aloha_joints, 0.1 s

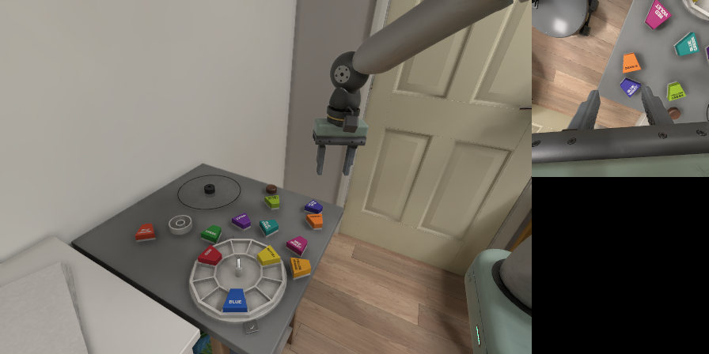R joints 1 14 -7 113 2 53 51, 475 -56 992, -1 0 -100, 87 49 0, 54. Torso joints 495. Base. Camera 353 525 1302, 40 -76 -51, -88 -48 3
[0.020, 0.251, -0.125, 1.972, 0.043, 0.928, 0.895, 0.49, 0.495, 0.000, 0.000, 0.000]

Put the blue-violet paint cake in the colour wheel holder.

[0.004, 0.377, -0.182, 1.967, 0.088, 0.804, 1.152, 0.49, 0.495, 0.000, 0.000, 0.000]
